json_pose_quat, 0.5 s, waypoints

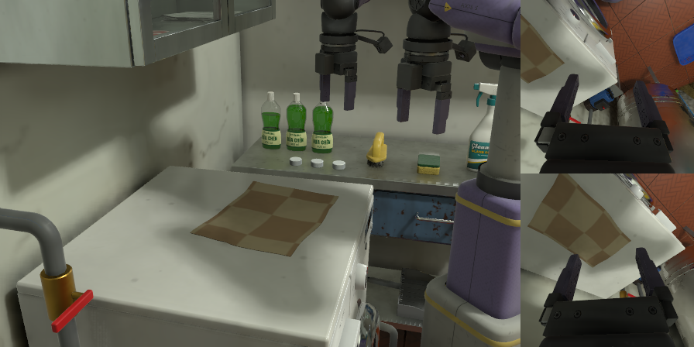R 226 -237 1114, 0 0 -100, 0 100 0, 68. L 226 -15 1127, 0 0 -100, 0 100 0, 68. Camera 813 580 1358, -42 -83 -37, -89 46 -2
{"right": {"position": [0.226, -0.237, 1.114], "rotation": [0.000, 0.000, -1.000, 0.000], "gripper": 0.068}, "left": {"position": [0.226, -0.015, 1.127], "rotation": [0.001, 0.000, -1.000, -0.001], "gripper": 0.068}}

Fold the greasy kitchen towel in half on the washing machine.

{"right": {"position": [0.234, -0.250, 1.099], "rotation": [-0.002, 0.093, -0.996, 0.002], "gripper": 0.045}, "left": {"position": [0.226, -0.029, 1.110], "rotation": [-0.027, -0.048, -0.998, 0.000], "gripper": 0.045}}
